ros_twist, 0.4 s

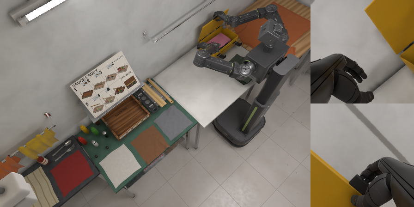R 653 -150 335, 67 0 -74, 74 0 67, 27, tips 13 20 104, 18 59 105, 3 59 105, -11 60 102, -23 61 91. L 545 116 231, 31 0 -95, -95 1 -31, 26, tips 12 -20 105, 17 -59 105, 4 -59 106, -11 -59 102, -23 -61 92. Base. Camera -370 1203 1821, 43 -24 -87, -64 -76 -10

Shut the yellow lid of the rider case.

right_twist: {linear: {x: -0.076, y: 0.000, z: -0.027}, angular: {x: 0.00, y: 0.00, z: 0.00}}
right_gripper: {position: 0.026}
right_thumb: {thumb_x: 0.000, thumb_y: 0.000, thumb_z: 0.000}
right_index: {index_x: 0.000, index_y: 0.000, index_z: 0.000}
right_middle: {middle_x: 0.000, middle_y: 0.000, middle_z: 0.000}
right_ring: {ring_x: 0.000, ring_y: 0.000, ring_z: 0.000}
right_little: {little_x: 0.000, little_y: 0.000, little_z: 0.000}
left_twist: {linear: {x: 0.000, y: 0.000, z: 0.000}, angular: {x: 0.00, y: 0.00, z: 0.00}}
left_gripper: {position: 0.026}
left_thumb: {thumb_x: 0.000, thumb_y: 0.000, thumb_z: 0.000}
left_index: {index_x: 0.000, index_y: 0.000, index_z: 0.000}
left_middle: {middle_x: 0.000, middle_y: 0.000, middle_z: 0.000}
left_ring: {ring_x: 0.000, ring_y: 0.000, ring_z: 0.000}
left_little: {little_x: 0.000, little_y: 0.000, little_z: 0.000}
cmd_vel: {linear: {x: 0.000, y: 0.000}, angular: {z: 0.000}}
